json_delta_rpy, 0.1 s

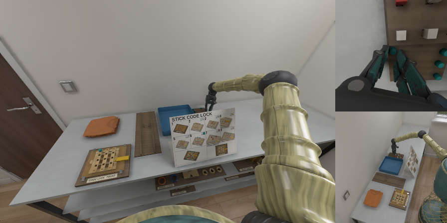R 866 -627 876, 0 -1 -100, 42 91 -1, 22. Base. Camera 135 -25 1500, 77 -21 -60, -27 -96 0

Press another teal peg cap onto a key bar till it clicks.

{"arm": {"position": {"x": -0.5, "y": 0.0, "z": -2.2}}}
